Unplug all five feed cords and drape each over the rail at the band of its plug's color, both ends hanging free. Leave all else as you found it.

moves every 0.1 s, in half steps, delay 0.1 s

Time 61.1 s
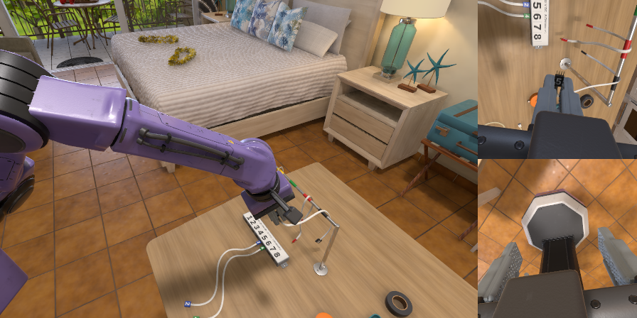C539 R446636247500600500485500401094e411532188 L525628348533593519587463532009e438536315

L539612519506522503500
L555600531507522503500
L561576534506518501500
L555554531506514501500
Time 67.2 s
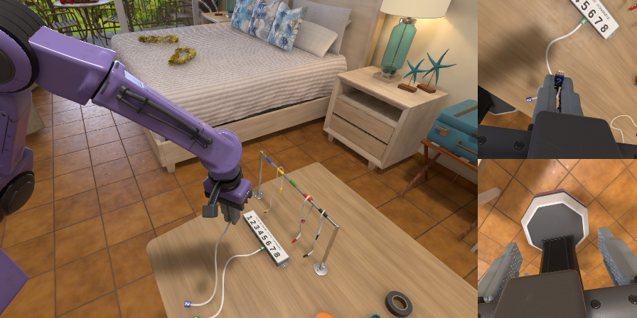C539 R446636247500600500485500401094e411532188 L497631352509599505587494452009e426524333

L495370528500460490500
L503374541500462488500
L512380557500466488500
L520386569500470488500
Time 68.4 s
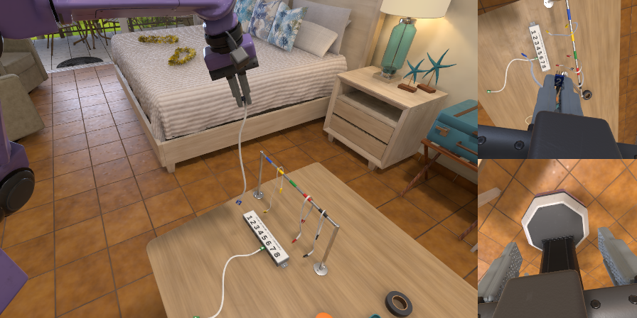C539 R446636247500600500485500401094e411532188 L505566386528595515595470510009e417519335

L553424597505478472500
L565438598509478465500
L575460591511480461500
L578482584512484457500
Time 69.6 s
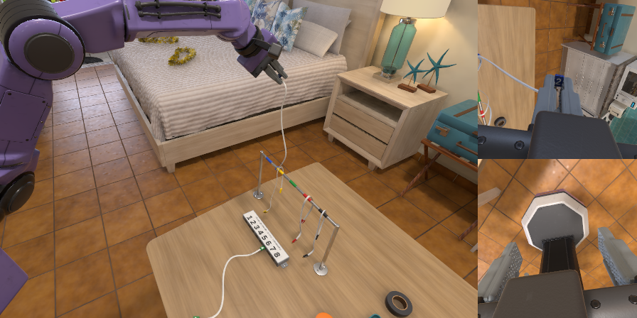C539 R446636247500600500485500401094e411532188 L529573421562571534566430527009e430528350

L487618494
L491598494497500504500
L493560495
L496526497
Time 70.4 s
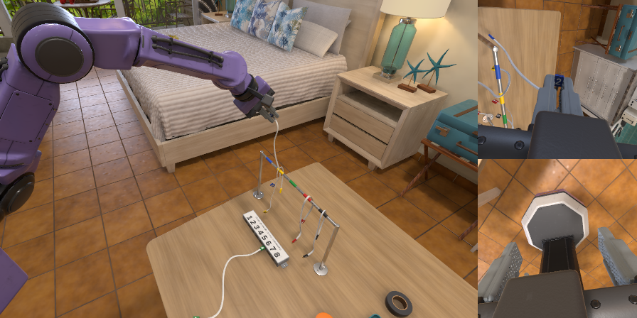C539 R446636247500600500485500401094e411532188 L527598419559574533569433528009e432530353

hold
L469504482494500509500
L436510464488500520500
L406520446484500530500
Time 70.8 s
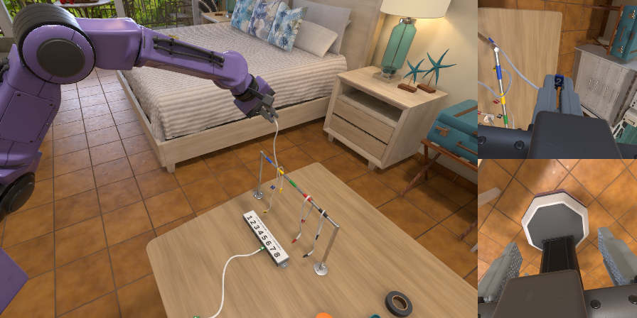C539 R446636247500600500485500401094e411532188 L526599419557576532570435529009e432530352

L395534440482500531500
L399556441484500530500
L408576446485500526500
L425594454490502521500
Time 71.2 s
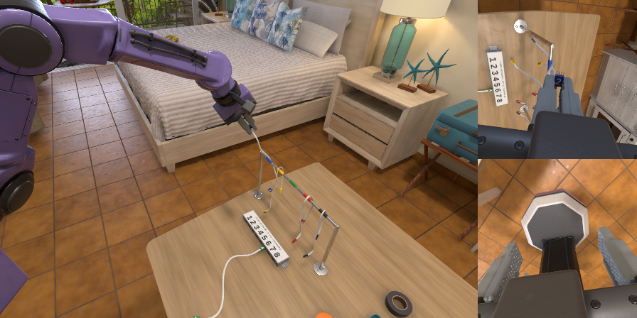C539 R446636247500600500485500401094e411532188 L508604408543587524580451534009e425524346

L440606462493504515500
L458616472498508512500
L477620481500514510500
L499624494505518507500
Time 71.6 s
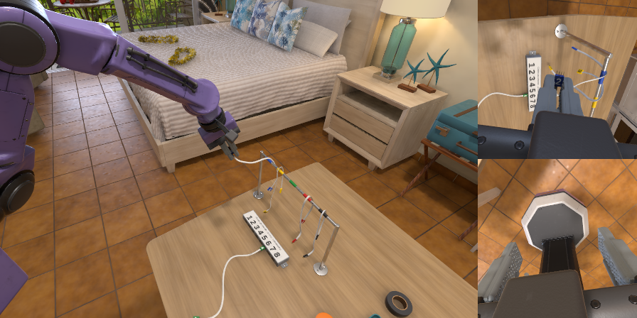C539 R446636247500600500485500401094e411532188 L497623401534592519586461534009e426524346

L517620505507520505500
L539612519507520503500
L554598528507520503500
L559576533506518501500
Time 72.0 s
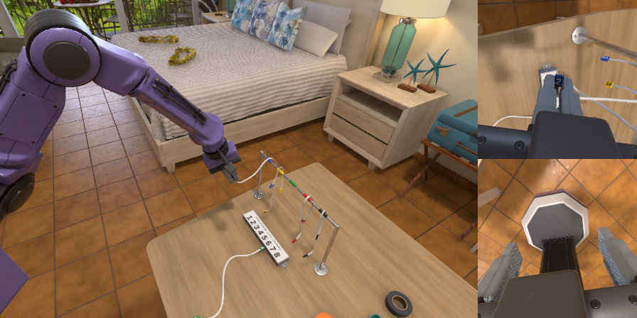C539 R446636247500600500485500401094e411532188 L499645402532593518591464522009e435534355

L555554531506514501500
L537528519
L517510509502504498500
hold
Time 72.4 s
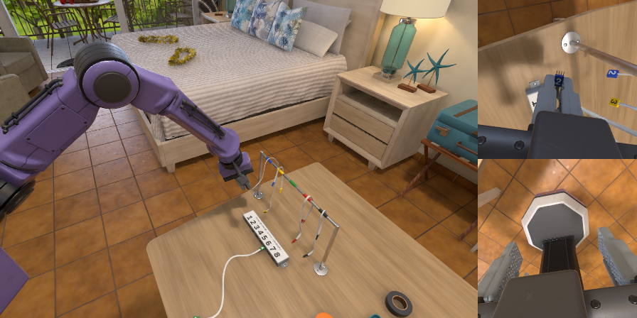C539 R446636247500600500485500401094e411532188 L508657407532593518593466513009e444546361

hold
hold
hold
hold
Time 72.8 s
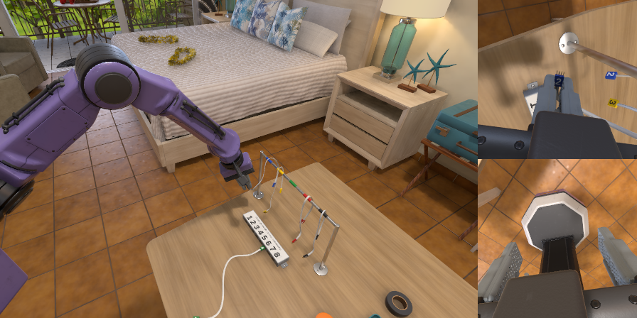C539 R446636247500600500485500401094e411532188 L509657407533593518593465512009e444546362

hold
hold
hold
hold
L504504480501508504514
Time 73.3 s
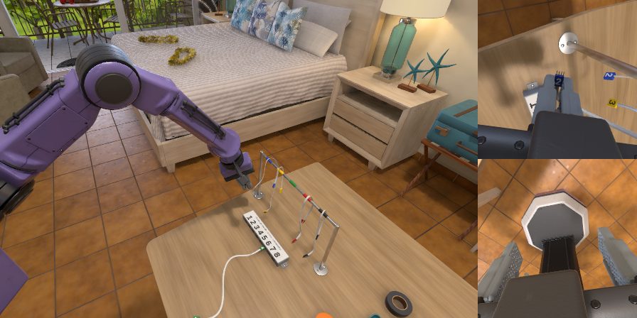C539 R446636247500600500485500401094e411532188 L509657407533593518593465512009e444546362

L507508463502518509500
L511512441505528515500
L513514431505534517500
L514514423505538517500
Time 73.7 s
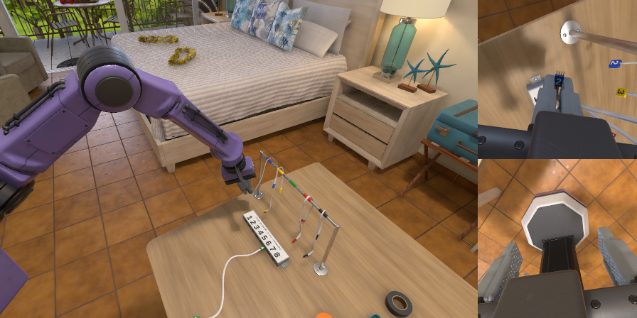C539 R446636247500600500485500401094e411532188 L510658402530594517595469503009e445546359

L514514423505538517491
L512516423503538517500
L514516423503538517500
L515516421501540514500
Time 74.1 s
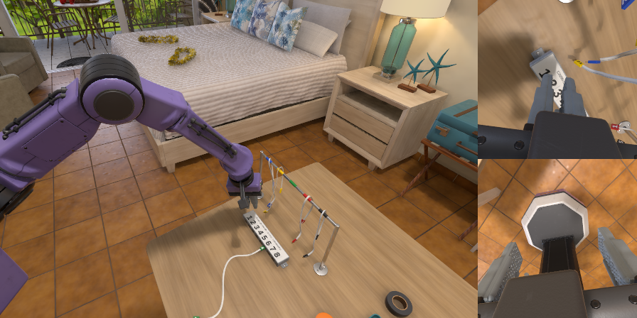C539 R446636247500600500485500401094e411532188 L513661388523596513596480479014e449548351

L515514421501540514500
L512514423501540514500
L514514425499540514500
L513516429499540514500
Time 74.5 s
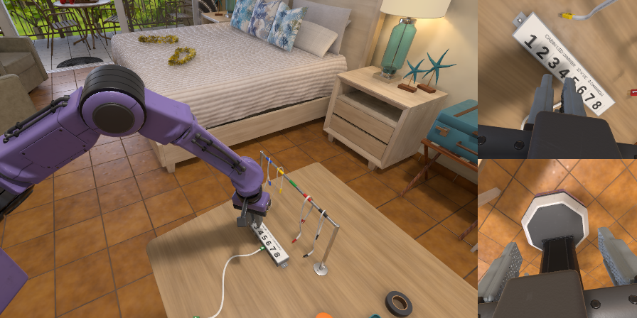C539 R446636247500600500485500401094e411532188 L515664373517598510589489455014e451550345

L511520439497540514500
L508524457497540514500
L505528474497540514500
L502532490495540513500
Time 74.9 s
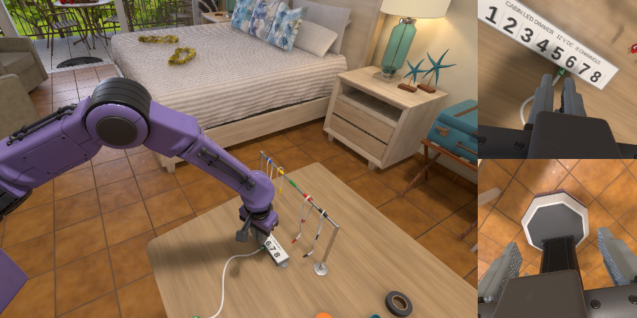C539 R446636247500600500485500401094e411532188 L517667362510599505575496434014e454554343

L500532498496538511500
L498532502496536511500
L498528500496532509500
L500516500497520506500
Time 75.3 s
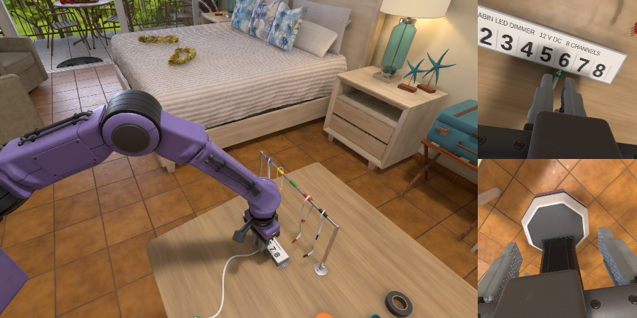C539 R446636247500600500485500401094e411532188 L518672361503600502559500419014e456561347

L500506500
hold
hold
hold
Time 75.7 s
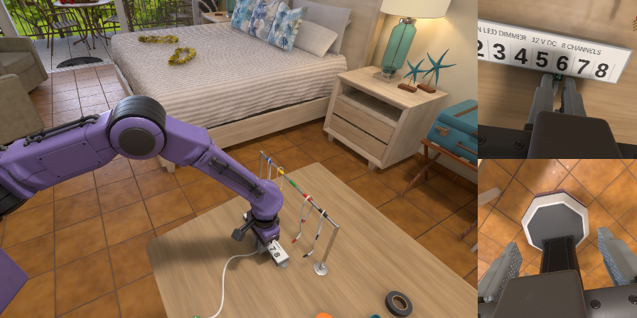C539 R446636247500600500485500401094e411532188 L517675361500600500549500413014e457563349

hold
L500510500
L500518498
L500520498
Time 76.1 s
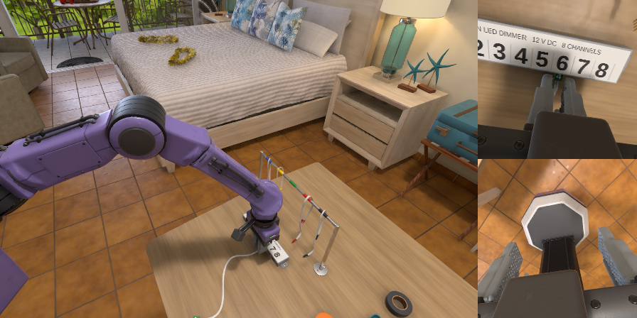C539 R446636247500600500485500401094e411532188 L517676361500600500549500413014e457564349

L502512498
L500506500
hold
hold
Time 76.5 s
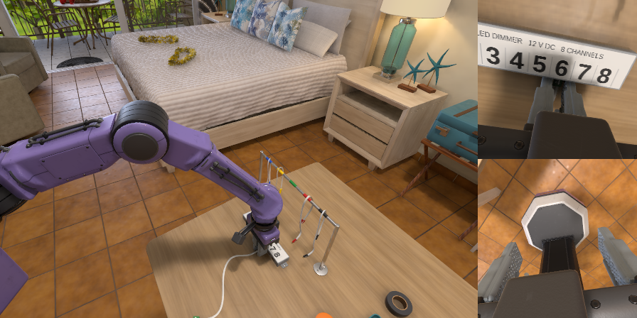C539 R446636247500600500485500401094e411532188 L518678360500600500549500413014e458566348

hold
L500500500500500500486
hold
hold
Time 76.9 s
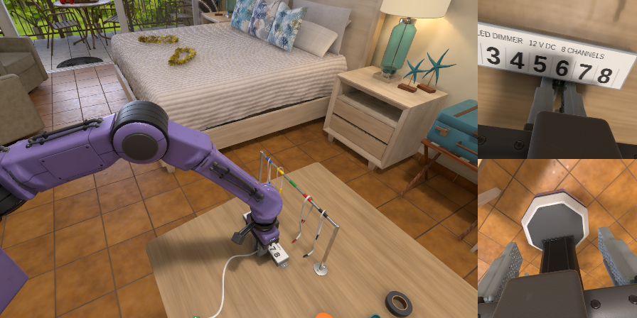C539 R446636247500600500485500401094e411532188 L517679360500600500549500413009e458566348

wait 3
L485500491
L473494483500498500500
L462468475500490498500
L463434471501478496500
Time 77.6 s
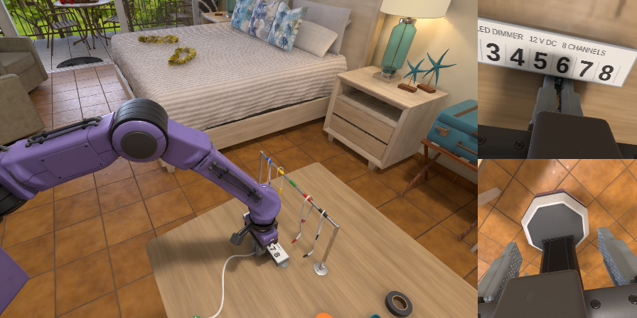C539 R447636247500600500485500401094e411532188 L517679360500600500549500413009e457564348

L467404469503468496500
L467388467503462496500
L469380468501460496500
L469378468501458494500
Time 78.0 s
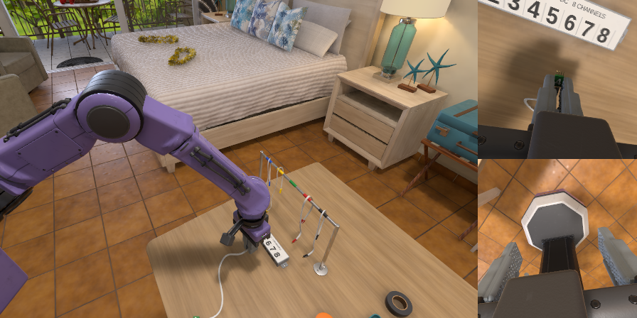C539 R446636247500600500485500401094e411532188 L509664354503600502563499423009e451548342

L469378468501458494500
L469378470501458494500
L471376470501458494500
L476374477499458492500
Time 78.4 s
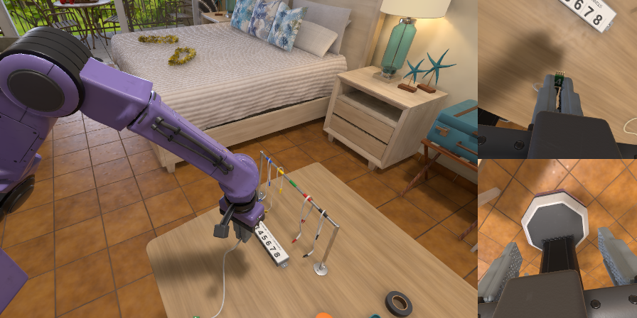C539 R446636247500600500485500401094e411532188 L505644349507600504579497439009e438532333

L484372487499460492500
L493372497500460490500
L501372508500460490500
L510372520500462488500
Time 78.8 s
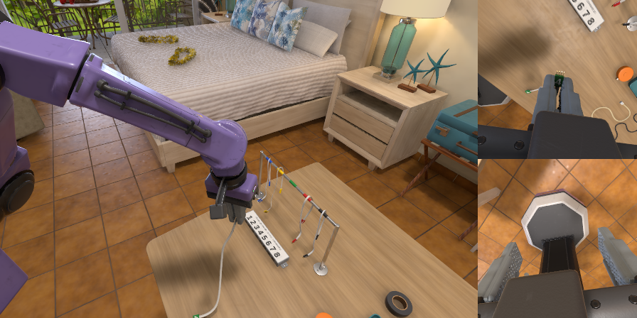C539 R446636247500600500485500401094e411532188 L500618345512599506593491464009e423523325

L520374532500466488500
L529380542500468488500
L537386552500470488500
L544392561501472486500
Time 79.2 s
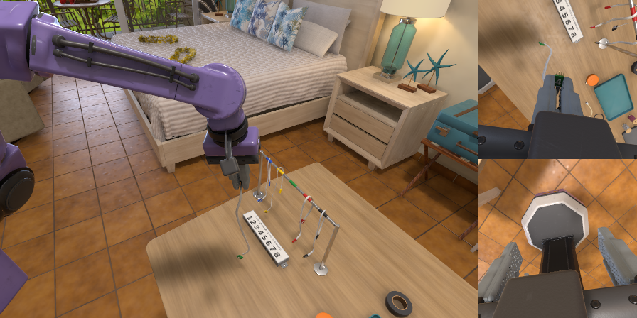C539 R446636247500600500485500401094e411532188 L503595350518598510598483486009e415520323

L547394564501474486500
L547394566501476484500
L547394566501476484500
L548396568501476484500
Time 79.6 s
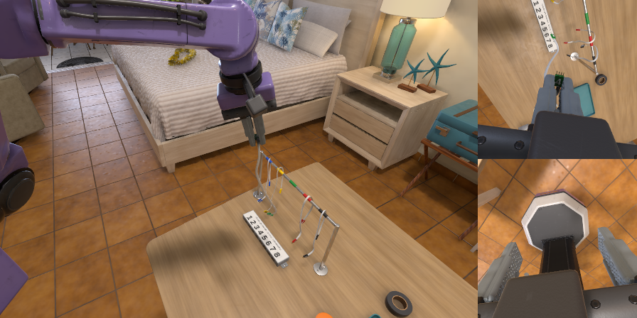C539 R446636247500600500485500401094e411532188 L511575361525596513597475503009e418520327

L554402571502476480500
L561410575502476476500
L571426576506476469500
L579444576509478463500
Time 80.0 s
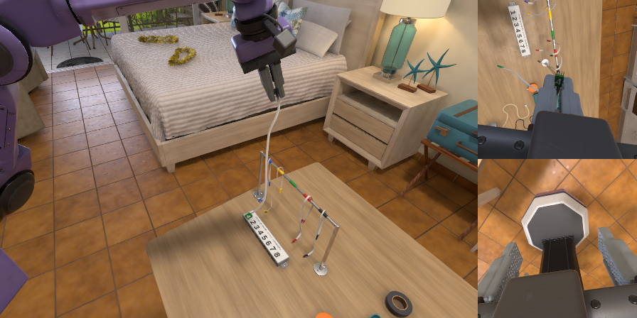C539 R446636247500600500485500401094e411532188 L521557374533593518592464517009e426523335

L584466573512482459500
L583484566512486457500
L580514562512488457500
L569544556511490461500
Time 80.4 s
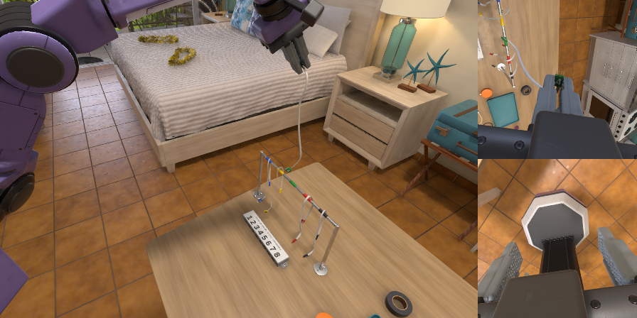C539 R446636247500600500485500401094e411532188 L535549387550582528578443526009e433529341

L544582537509494475500
L519610518504496489500
L500626500500498498500
L489630494497500504500
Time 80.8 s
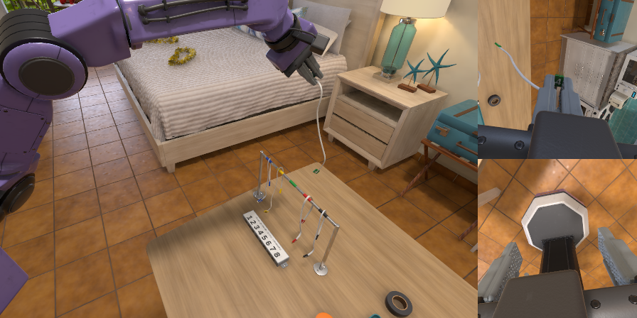C539 R446636247500600500485500401094e411532188 L545562395562571534566430526009e435530339

L485630491497500506500
L487628494497500507500
L489616494497500506500
L491596496497500504500
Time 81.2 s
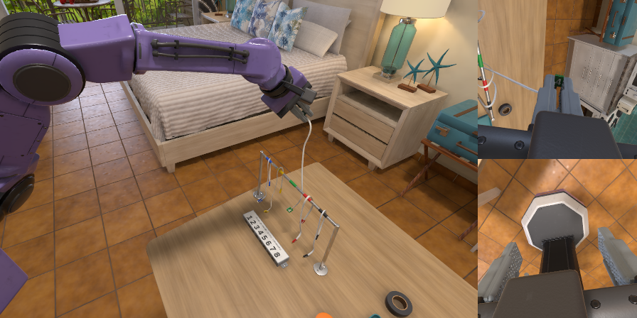C539 R446636247500600500485500401094e411532188 L543582394560572533567431527009e437531336

L493558497
L494526497500500502500
hold
hold
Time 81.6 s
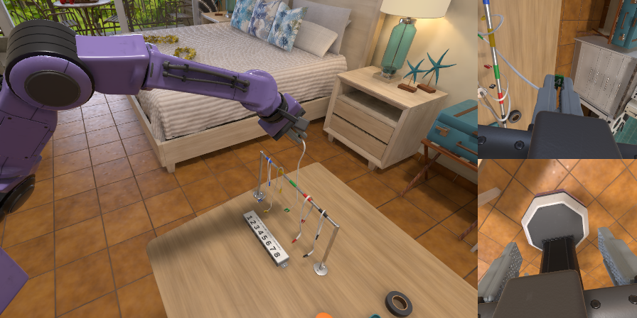C539 R446636247500600500485500401094e411532188 L541598393559574533569433528009e438533337

L500498500
hold
hold
L468504484494500509500
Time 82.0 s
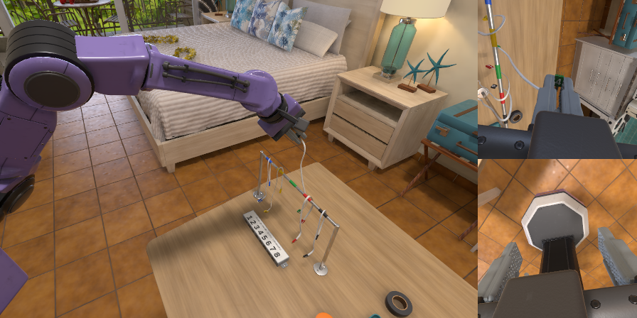C539 R446636247500600500485500401094e411532188 L541598393558574533569433528009e439533337

L435512466488500520500e473476479
L406522450484500530500
L395534444482500533500
L399554442484500530500
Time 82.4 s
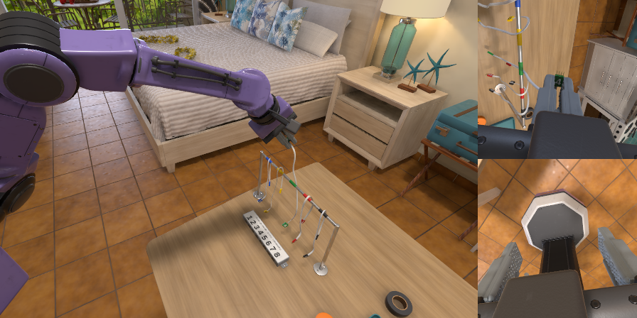C539 R446636247500600500485500401094e411532188 L532600388551581528575442531009e434529334

L410576447485500526500
L425594454490502521500
L440606460493504515500
L458614472498508512500
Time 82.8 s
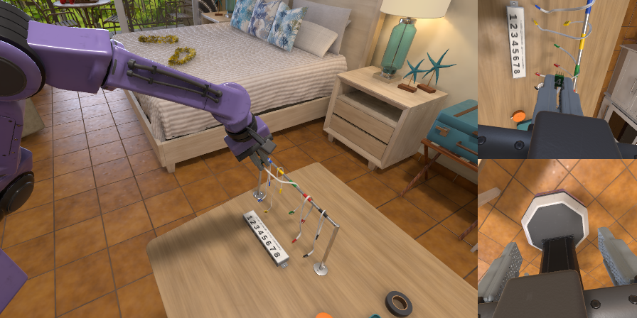C539 R446636247500600500485500401094e411532188 L515613378537590521583458536009e429526330

L477620481500514510500
L499624496505518507500
L517622507507520505500
L539612519507522503500
